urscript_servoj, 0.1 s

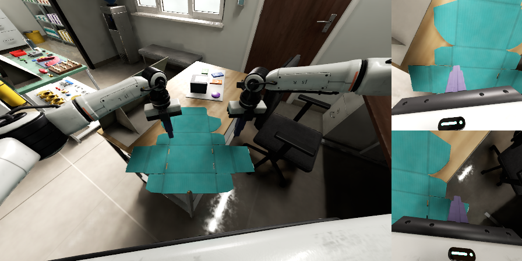R joints 100 42 -117 91 -82 70 -128, 500 -243 866, 0 0 -100, -9 -100 0, 0. L joints 76 15 -79 70 -101 92 -120, 525 58 868, -6 -5 -100, 11 -99 4, 0. Torso joints 366. Base. Head -7 50. Camera 146 -9 1331, 64 -8 -76, -12 -99 0
servoj([1.7501, 0.7274, -2.0412, 1.5953, -1.4374, 1.2214, -2.2408]) # right
rq_move(255) # right
servoj([1.3271, 0.2566, -1.3831, 1.2159, -1.7558, 1.5982, -2.0930]) # left
rq_move(255) # left
set_torso([0.366])
set_base([0.000, 0.000, 0.0000])
set_head([-0.1210, 0.8691])

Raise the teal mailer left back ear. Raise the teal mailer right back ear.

servoj([1.7511, 0.6992, -2.0602, 1.5780, -1.4255, 1.2017, -2.1529]) # right
servoj([1.3501, 0.2969, -1.4099, 1.1208, -1.7764, 1.5711, -2.4211]) # left
set_torso([0.367])
set_base([0.000, 0.000, -0.0001])
